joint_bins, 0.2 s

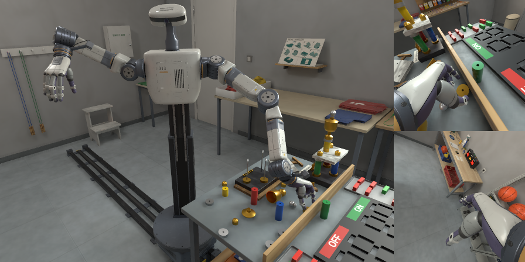R joints -8 119 22 112 100 -59 36, 501 -359 550, 0 0 -100, 100 0 0, 96, tips 15 -12 123, 21 106 124, 4 106 125, -13 107 122, -28 104 102. L joints 59 46 -108 49 54 -66 166, 521 607 43, 32 25 -91, 61 -79 0, 33, tips 15 -14 124, 15 -80 125, 6 -44 74, -10 -40 66, -21 -39 60. Torso joints 869. Base. Camera 1429 166 775, -92 -4 -38, -3 100 -3

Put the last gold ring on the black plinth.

129 128 128 128 128 128 128 255 128 128 128 128 128 128 128 128 128 128 128 128 128 128 128 121 119 129 112 130 136 125 86 128 126 128 128 129 128 128 128 128 128 128 128 128 128 128 128 128 128 128
